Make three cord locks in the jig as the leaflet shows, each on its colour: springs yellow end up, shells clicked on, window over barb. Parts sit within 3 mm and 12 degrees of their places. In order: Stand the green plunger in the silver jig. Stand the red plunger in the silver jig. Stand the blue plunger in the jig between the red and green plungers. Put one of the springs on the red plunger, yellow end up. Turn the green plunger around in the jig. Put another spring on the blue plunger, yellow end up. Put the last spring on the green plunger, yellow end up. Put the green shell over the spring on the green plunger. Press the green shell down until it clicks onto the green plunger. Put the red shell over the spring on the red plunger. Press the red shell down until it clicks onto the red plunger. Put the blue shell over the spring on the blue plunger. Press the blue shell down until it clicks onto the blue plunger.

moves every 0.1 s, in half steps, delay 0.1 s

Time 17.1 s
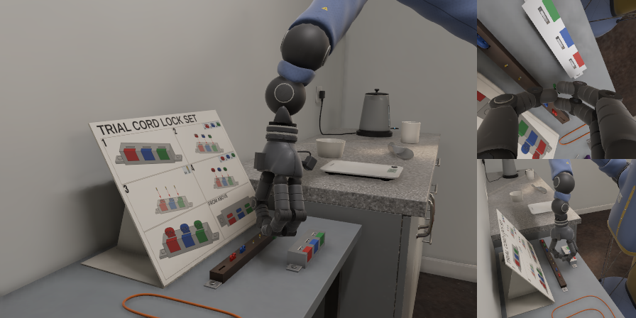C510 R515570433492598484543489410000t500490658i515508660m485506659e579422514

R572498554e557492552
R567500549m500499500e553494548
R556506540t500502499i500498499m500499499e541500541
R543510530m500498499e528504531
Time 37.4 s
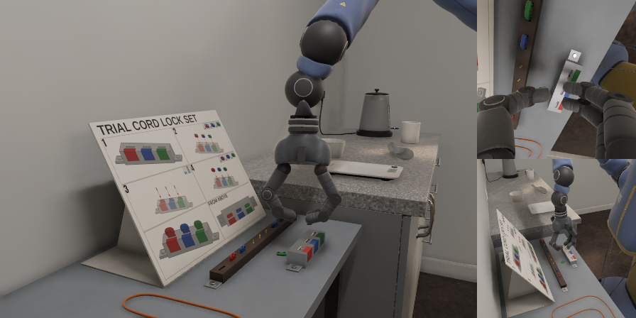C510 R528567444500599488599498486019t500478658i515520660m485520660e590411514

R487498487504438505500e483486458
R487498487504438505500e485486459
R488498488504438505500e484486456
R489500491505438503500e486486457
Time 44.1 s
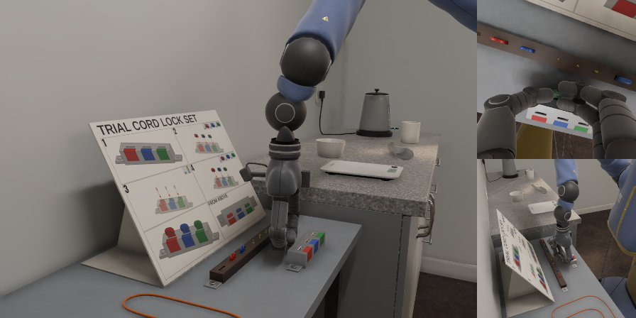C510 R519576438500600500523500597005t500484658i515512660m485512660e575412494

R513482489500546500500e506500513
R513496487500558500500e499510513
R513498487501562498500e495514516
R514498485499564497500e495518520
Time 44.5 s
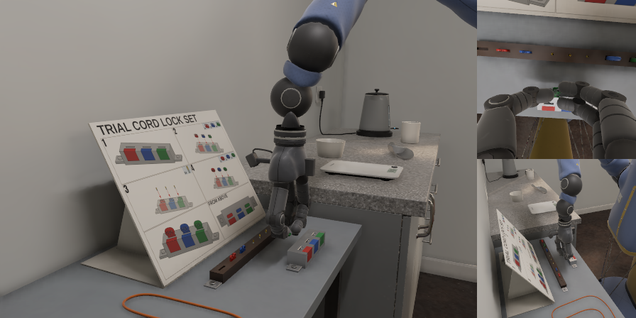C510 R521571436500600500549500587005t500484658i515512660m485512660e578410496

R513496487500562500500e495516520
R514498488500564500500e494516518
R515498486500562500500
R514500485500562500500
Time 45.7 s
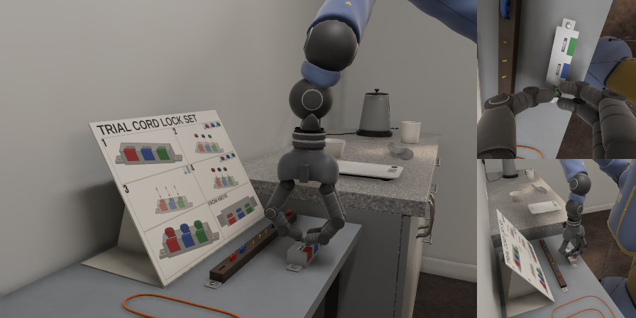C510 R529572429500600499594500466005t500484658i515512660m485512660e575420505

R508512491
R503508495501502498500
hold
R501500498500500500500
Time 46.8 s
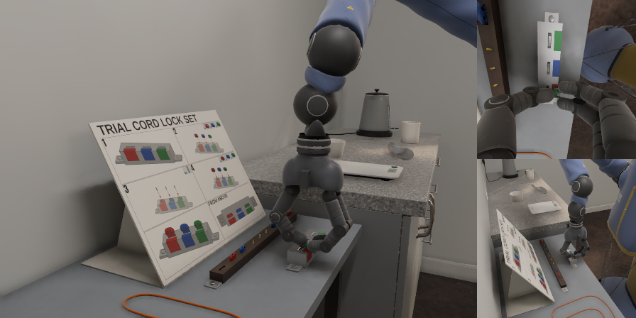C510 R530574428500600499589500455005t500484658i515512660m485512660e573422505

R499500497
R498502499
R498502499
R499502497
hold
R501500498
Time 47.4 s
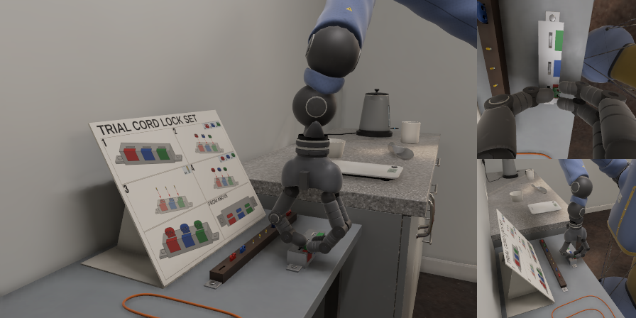C510 R530575428500600499589500455005t500484658i515512660m485512660e573423505

R501500498
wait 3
Rt500501499i500499499m500498499
Rt500500501i500499500m500499500
Rt500498500i500502500m500502500
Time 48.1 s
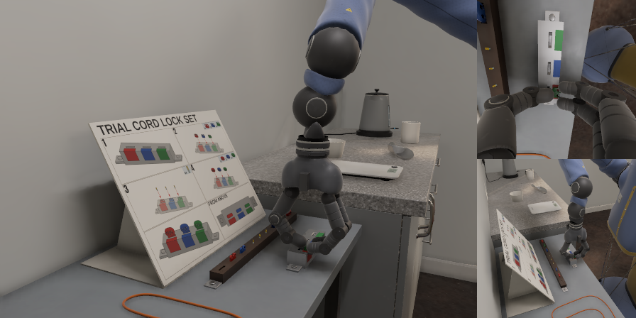C510 R530575428500600499589500455005t500484658i515512660m485512660e572423505

Rt500497500i500503500m500504500
Rt500495499i500506500m500507500
Rt500497500i500505500
hold
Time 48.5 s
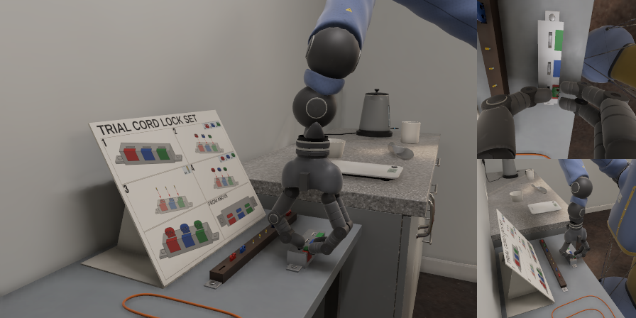C510 R530575428500600499589500455013t500481658i515516660m485516660e572423505

hold
Ri500501500
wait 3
R502498497
R505498496
R505498496
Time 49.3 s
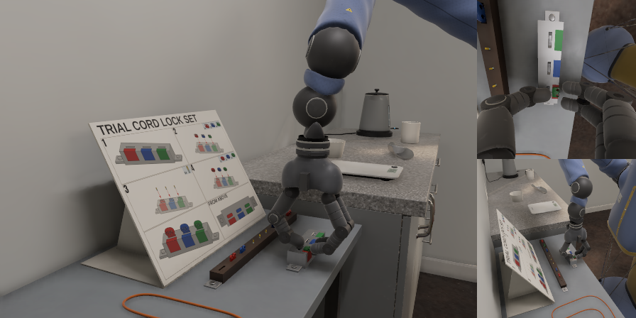C510 R530575428500600499589500455016t500480659i515518660m485518660e572423505

R505498496
hold
R502498497
R502498497
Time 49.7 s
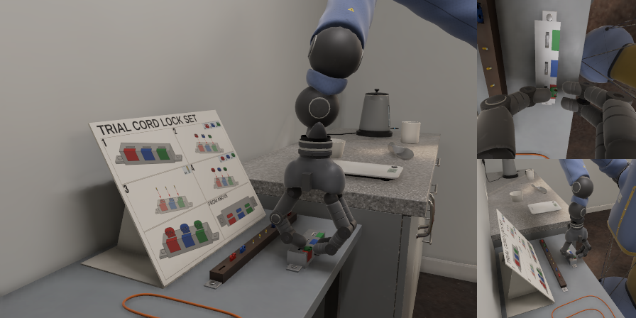C510 R531575427500600499590500455016t500480659i515518660m485518660e572423505

hold
hold
hold
R502500497
R502498497
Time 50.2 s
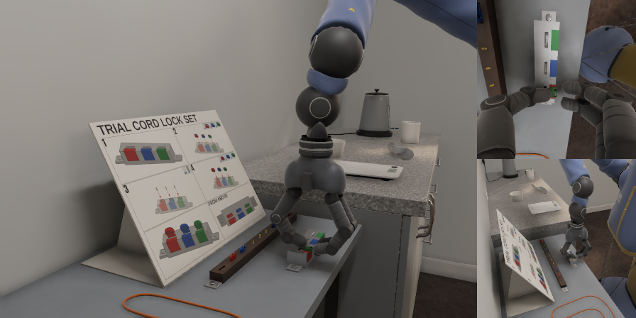C510 R531575427500600499589500455016t500480659i515518660m485518660e573423505

R499496497
R498494499
R498492499
R499488497
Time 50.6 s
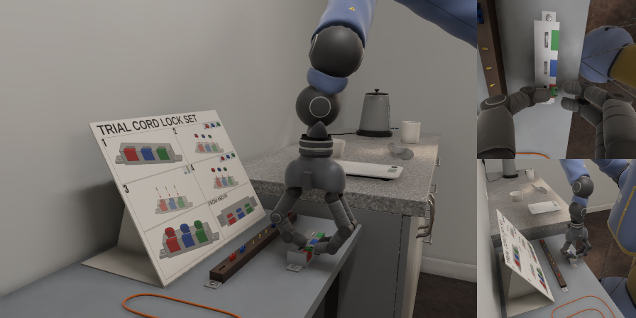C510 R531574427500600499589500455016t500480659i515518660m485518660e573423505

R499484497e508488498
R501482498502498501500
R499480497506486501500
R498480496512474503500t500499500i500502500m500502500
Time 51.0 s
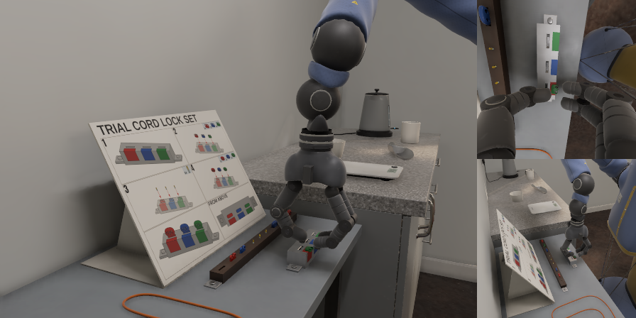C510 R531571427500600500590500457016t500480659i515518660m485518660e574420505

R498486496519460504500
R500492496522450506500e493458417
R500496496524446507500e495460411
R500496496525446508500
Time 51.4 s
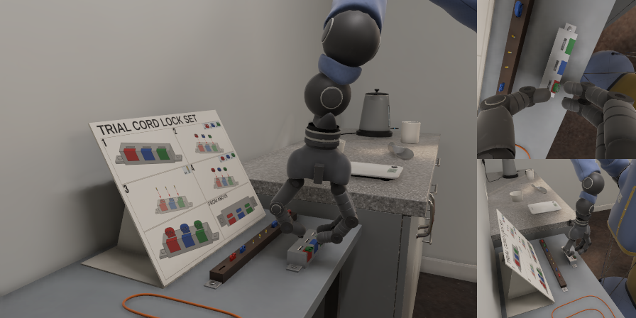C510 R531569427494599513599507487019t500479659i515520660m485520660e574412492

R502496497526446506500
R501496498525446505500
R501498498525446505500e489494452
R501498498524446507500e471528494
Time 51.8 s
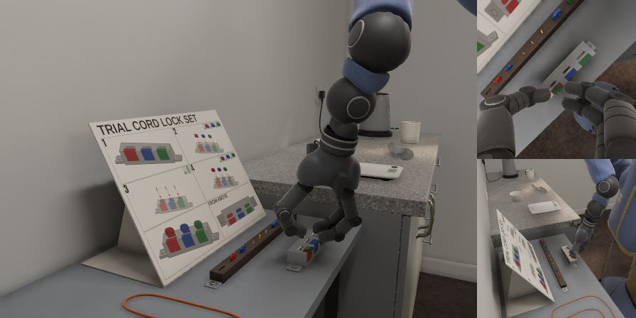C510 R530568427482595526595510530019t500479659i515520660m485520660e573406474

R501500498524446507500e463544515
R502500501524446507500e460550516
R503500499524446507500e464546509
R504500498524448507500e468542507
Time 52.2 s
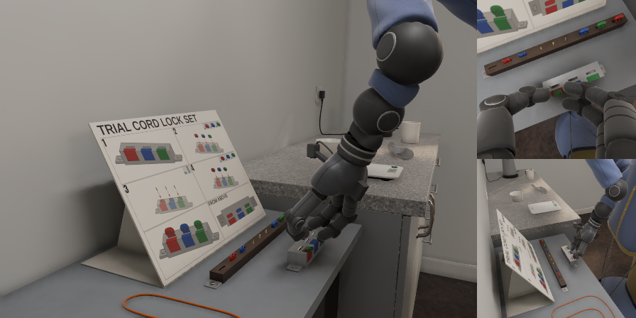C510 R530568428466589531575506566019t500479659i515520660m485520660e566413475

R504500498526446506500e468544507
R503502499525448508500e473536503
R500508500521454508500e475536504
R500514500516464505500e478534506
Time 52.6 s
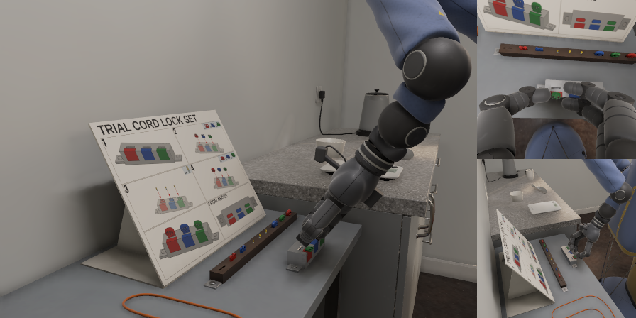C510 R530569428450581529543494590019t500479659i515520660m485520660e560421476

R500516500510482503500e477536507
R503516499503494502500e478536510
R501510498e487524511
Re494510506
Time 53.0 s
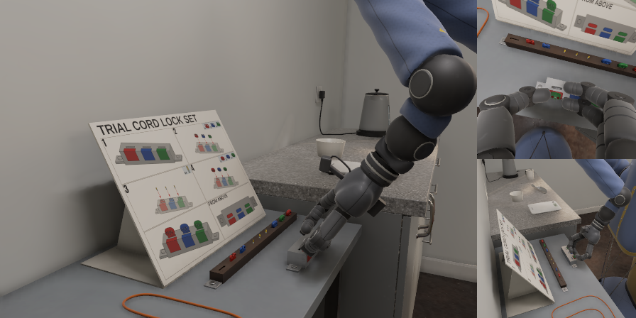C510 R529572428445579527531490594019t500479659i515520660m485520660e556428477

hold
hold
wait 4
R502500497
R502502497
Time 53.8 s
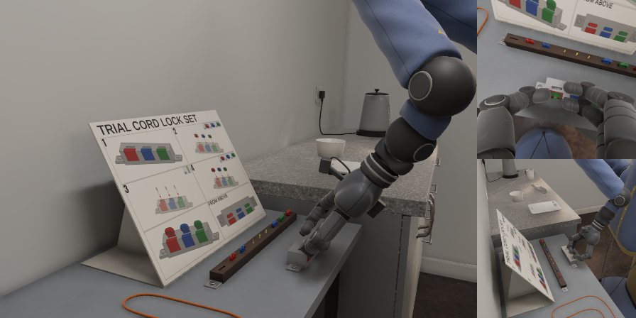C510 R529572428445579527532490594019t500479659i515520660m485520660e555429478

R501504498
R501504498
R501502498
R501500498
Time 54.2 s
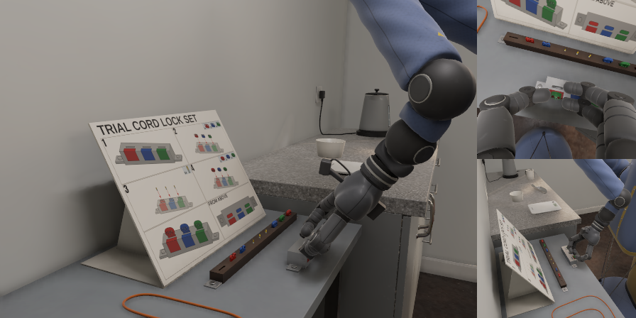C510 R529573428445579527532490594019t500479659i515520660m485520660e554430477

R501500498
hold
hold
hold
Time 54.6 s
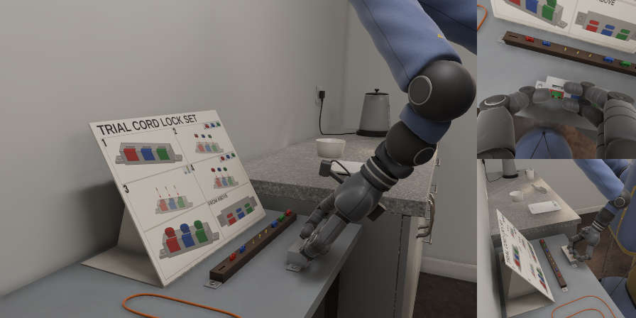C510 R529574428445579527532490594019t500479659i515520660m485520660e554431477

hold
hold
hold
R501500498
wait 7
Rt500505500i500495500m500495500
hold
Rt500505500i500495500m500495500
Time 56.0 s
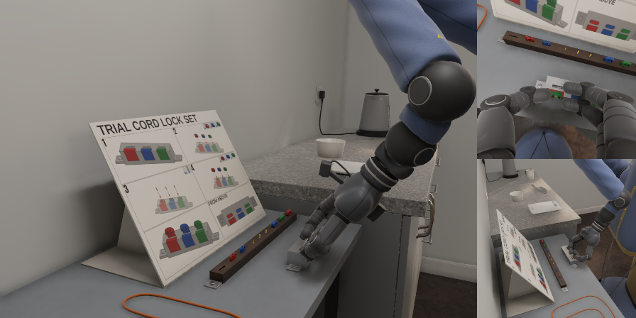C510 R529574428445579527532490594015t500481659i515518660m485518660e554431477

Rt500501500i500495500m500498500
Rt500499500i500495500m500500499
R498500499i500495500
Ri500495500
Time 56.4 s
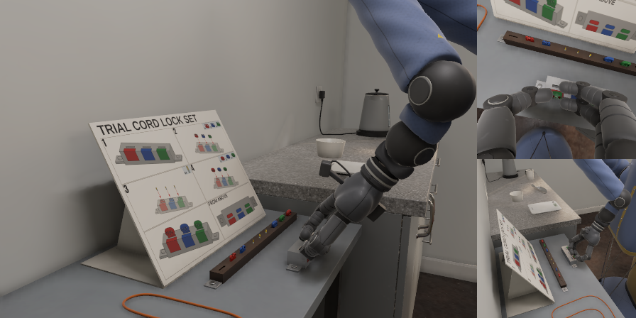C510 R529574428445579527532490594010t500482659i515512660m485517660e554431477

Rt500499500i500495500
Rt500502499i500499499m500498500
R501498498t500504498i500499498m500497499
Rt500504499i500500499
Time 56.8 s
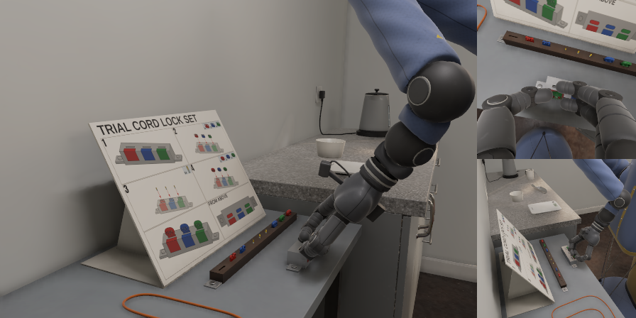C510 R529574428445579527532490594008t500482658i515508660m485517660e554431477

hold
Rm500496499
hold
hold
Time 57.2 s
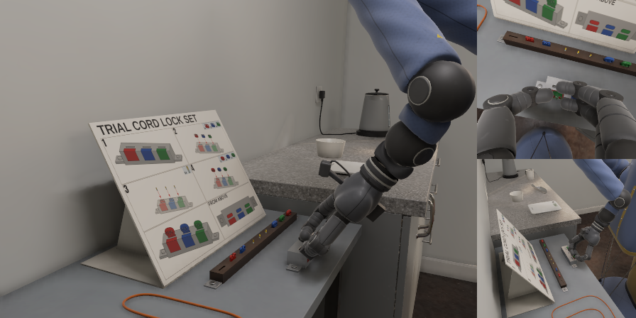C510 R529574428445579527532490594007t500483659i515508659m485517660e554431477

hold
R501496498
R501490498e510486499
R501486498499500497500e521470501
R503482499494500487500e540462538
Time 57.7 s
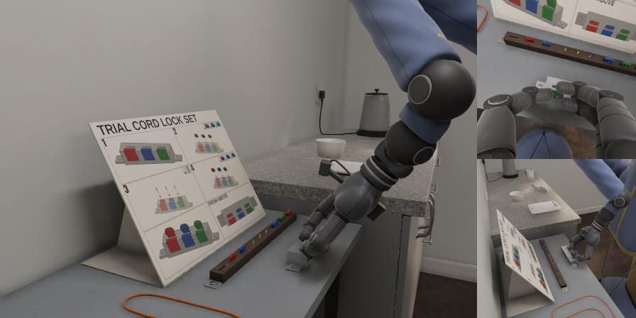C510 R529573428445579527532490594007t500483659i515508659m485518661e555429476

R503482499487500474500e549482598
R503488499481500461500e548512642
R500496500476500454500e544536649
R501500498474500450500
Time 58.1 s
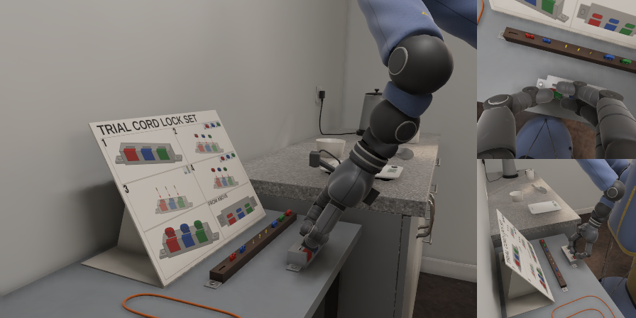C510 R530571427459589521531492595007t500483659i515508659m485518661e563425491

R502502497476500451500
R500506496479500457500
R500512496483500467500i500499500m500495498
R502514497491500481500
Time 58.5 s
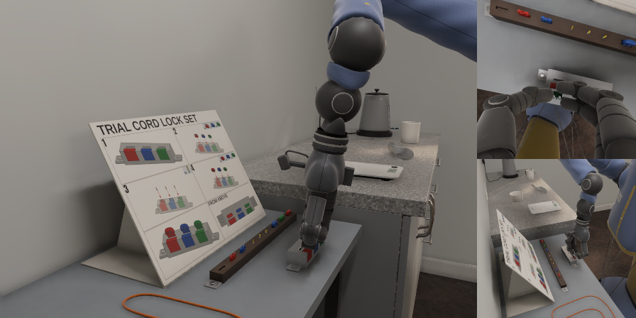C510 R531572427491600505529498596007t500483659i515508659m485518661e569435513

R501514498
hold
R502502497500500500500
hold
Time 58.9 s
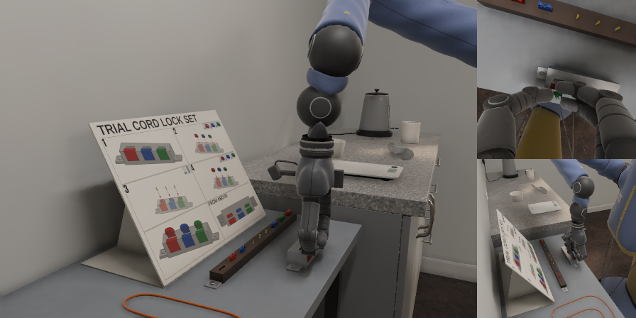C510 R531574427500600500529500596007t500483659i515507659m485518661e568440516

hold
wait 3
R498498499
R496498500
R495500501
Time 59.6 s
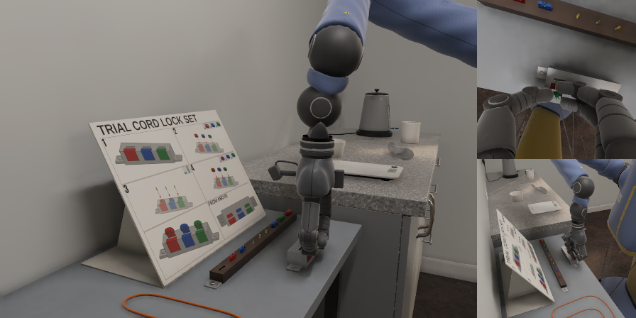C510 R531575427500600500529500596007t500483659i515507659m485518661e568440516

R496500500
R496498500
R496498500m500494497
R496498500
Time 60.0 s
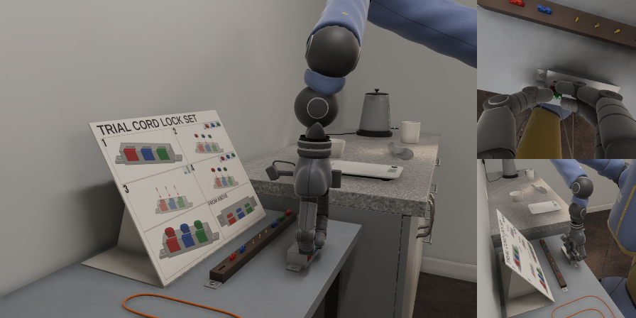C510 R530575427500600500529500596007t500483659i515507659m485518661e568440517

hold
R498498499
R497498501
hold
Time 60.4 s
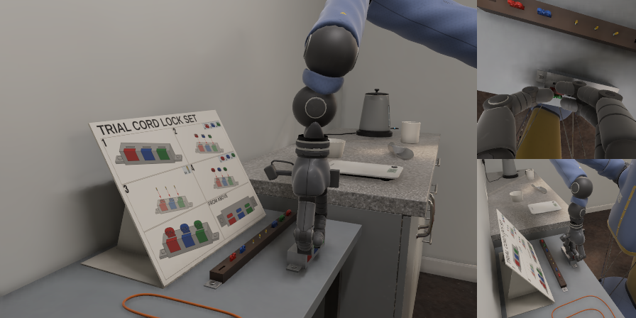C510 R530575428500600500529500596007t500483659i515507659m485517661e568440517

R497500498
hold
hold
hold
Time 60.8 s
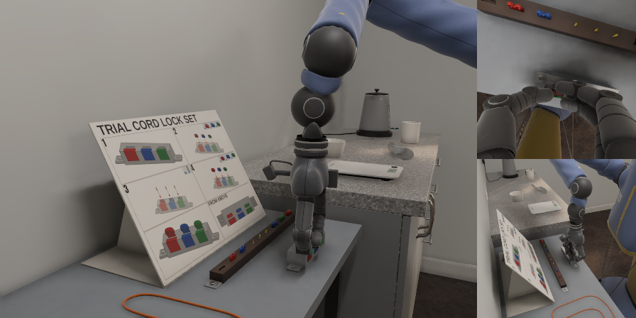C510 R529575428500600500529500596007t500483659i515507659m485517661e568440517

hold
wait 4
R501498498
R502498497
R505496496
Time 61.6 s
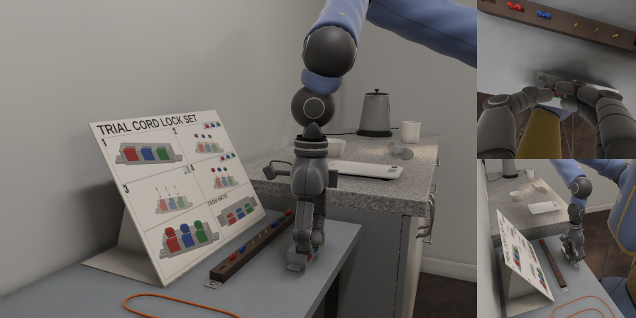C510 R529575428500600500529500596007t500483659i515507659m485517661e568440517

R505494496
R505488496
R506484497500502500500
R507484500500518500500
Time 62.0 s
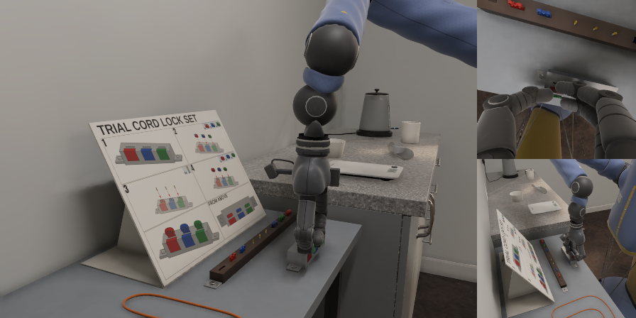C510 R530574428500600500529500596007t500483659i515507659m485517661e568439517

R510490503500538500500
R510494503500552500500e506506513
R507496504500558500500e506508513
R507498504501560498500e502514513
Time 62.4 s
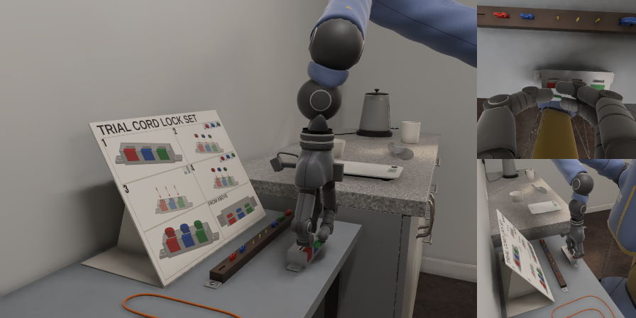C510 R532571428500600500552500586007t500483659i515507659m485517661e570439519

R507498504501562498500e503514515
R507498504500562500500
R509498505500560500500
R509498505500560500500
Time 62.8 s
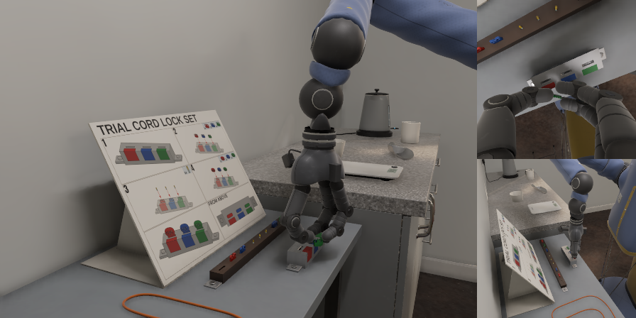C510 R533571430500600500584500554007t500483659i515507659m485517661e571442522

R508498507500562500500
R509500505500562500500e505510515
R510500506501562498500
R509498505501562498500
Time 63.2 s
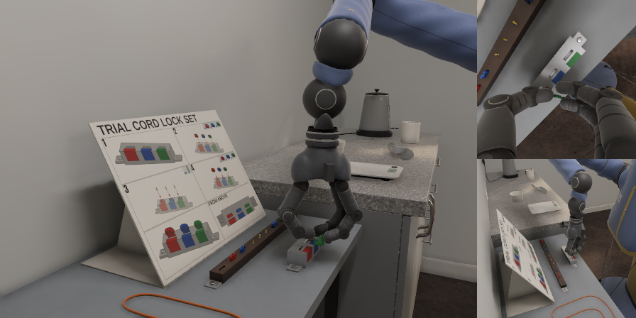C510 R535571432500600499599500511007t500483659i515507659m485517661e572445525

R509498505500562500500
R508498507502560501500
R508498507500560500500e507510511
R509498505500562500500e508508514
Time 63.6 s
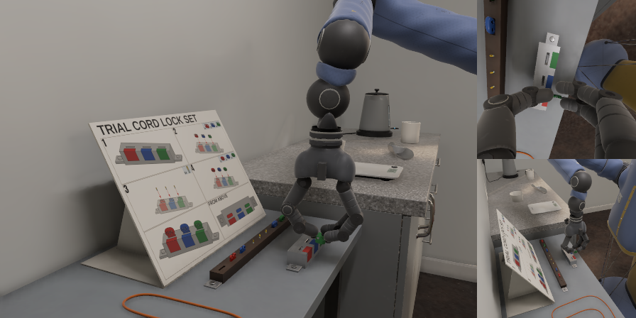C510 R537571434500600500594500465007t500483659i515507659m485517661e573447528

R509498505500562500500e507512516
R509500505501560498500e505514515
R508500507501562498500e506514513
R506498506500562500500e508504510
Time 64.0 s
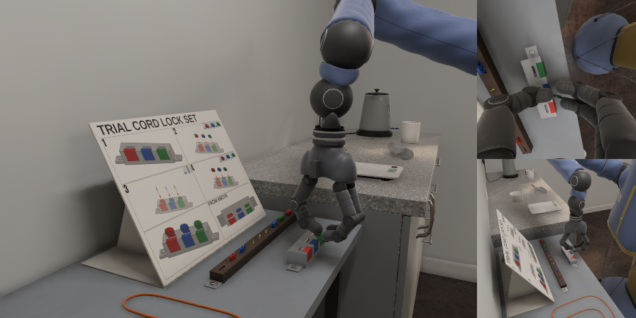C510 R539571435500600500569500427007t500483659i515507659m485517661e574449531

R506498506500562500500e514470499
R507500504500562500500e514468496
R507500504500560500500e510494506
R506500506500562500500e508510514
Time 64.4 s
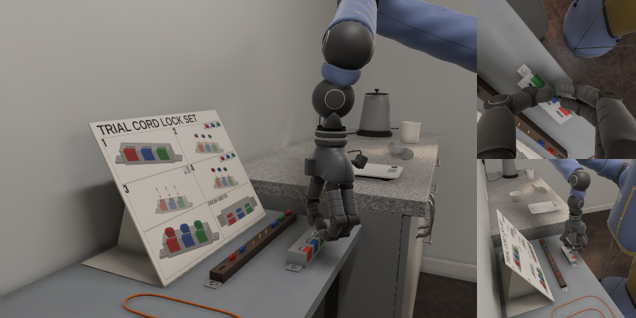C510 R540571437500600500529500404007t500483659i515507659m485517661e576445531

R506500506500560500500
R506502506500556500500
R507506504501548498500
R506512501501530498500
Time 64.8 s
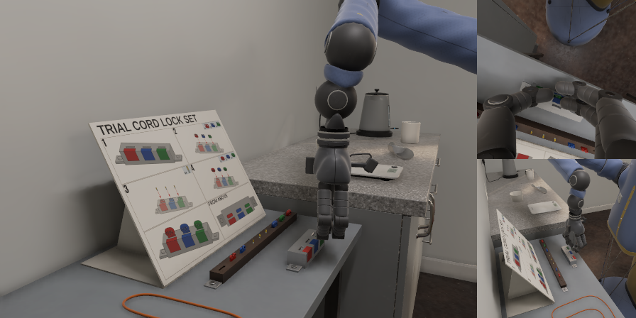C510 R541572439500600500485500401007t500483659i515507659m485517661e578447533

R503514499
R501508498
R499502497
hold
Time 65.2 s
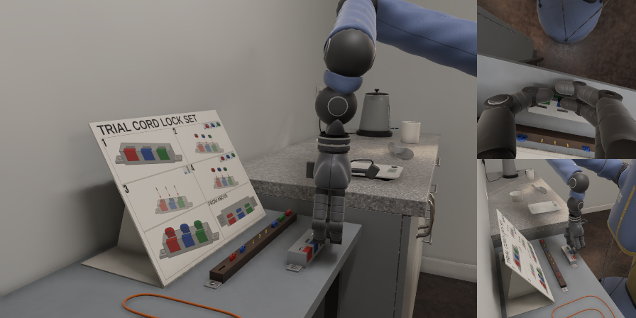C510 R542575439500600500472500404007t500483659i515507659m485517661e577450534

hold
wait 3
R498498499
R497496501
R495496501
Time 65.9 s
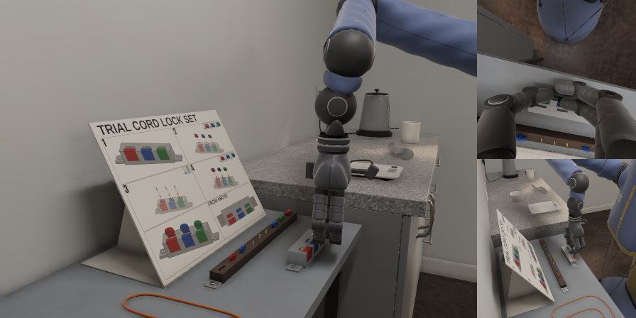C510 R542575439500600500472500404007t500483659i515507659m485517661e577450534

R495498501
R496500500
R496498500
hold
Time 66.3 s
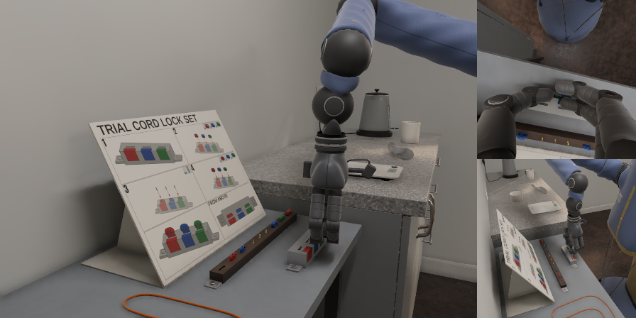C510 R541575440500600500472500404007t500483659i515507659m485517661e577450534

R498498499
hold
hold
R498498499
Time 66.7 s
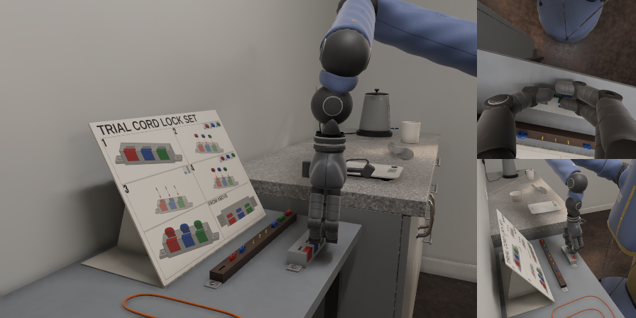C510 R540574440500600500472500404007t500483659i515507659m485517661e577450534

hold
hold
hold
hold
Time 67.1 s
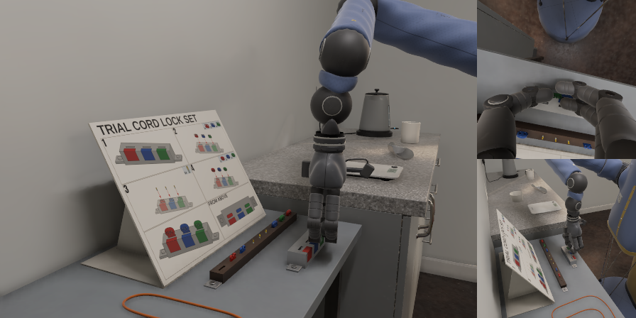C510 R540574441500600500472500404007t500483659i515507659m485517661e577450534

hold
R502500497
R503498495
hold
R502494497
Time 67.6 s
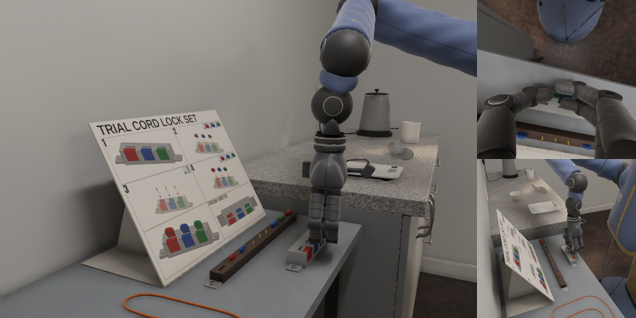C510 R540574440500600500472500404007t500483659i515507659m485517661e577450534

R504490498
R502486501e511488504
R498482508500502500500
R494480518
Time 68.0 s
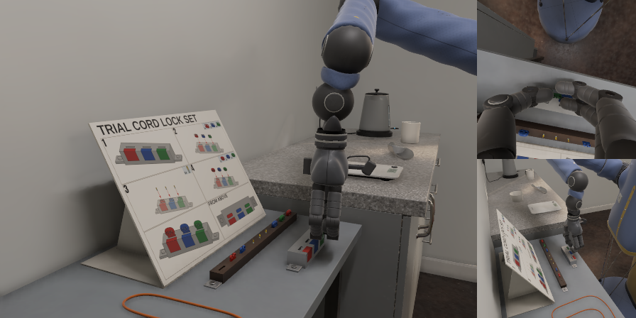C510 R541572441500600500472500404007t500483659i515507659m485517661e578448534

R490488529
R487498534
R490504522
R495508509
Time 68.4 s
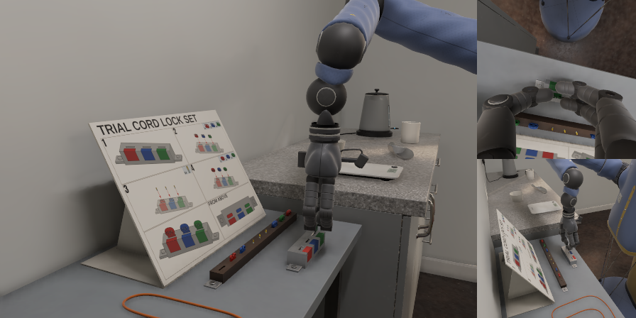C510 R538571447500600500471500404007t500483659i515507659m485517661e583447538

R498506499502500501500
hold
R501498498
hold
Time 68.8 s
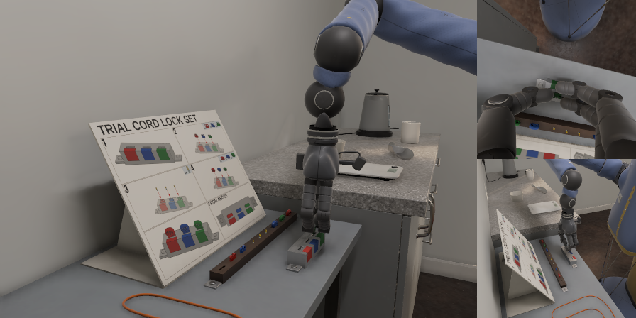C510 R538572448500600500471500404007t500483659i515507659m485517661e583448538

hold
hold
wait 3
R501500498
R501502498
